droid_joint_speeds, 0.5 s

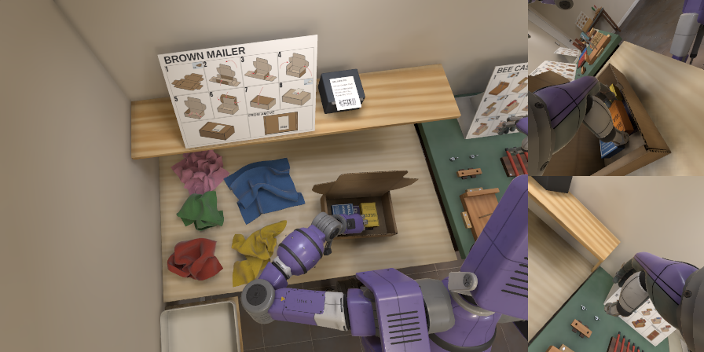R joints 87 64 -19 121 69 -101 28, 479 -305 350, 8 -8 -99, 99 13 7, 44, tips 15 17 124, 21 76 125, 4 76 126, -13 76 122. L joints 46 72 -43 135 81 -48 -52, 330 145 62, 21 -7 -97, 7 100 -6, 65, tips 15 -7 124, 21 -86 125, 4 -87 126, -13 -80 122. Torso joints 392. Base. Camera 173 462 1216, 32 -3 -95, -13 -99 -1

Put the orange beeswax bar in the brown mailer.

[0.01, -0.01, -0.01, -0.01, -0.01, 0.00, 0.00, 0.54, 0.000, 0.000, 0.000, 0.000, 0.000, 0.000, 0.000, 0.000, 0.000, 0.000, 0.000, 0.000, -0.08, -0.08, -0.07, -0.12, -0.08, 0.07, -0.10, 0.48, 0.000, 0.006, 0.001, -0.001, -0.003, 0.001, 0.000, -0.002, 0.000, 0.000, 0.000, 0.000, 0.000, 0.000, 0.000, 0.000]
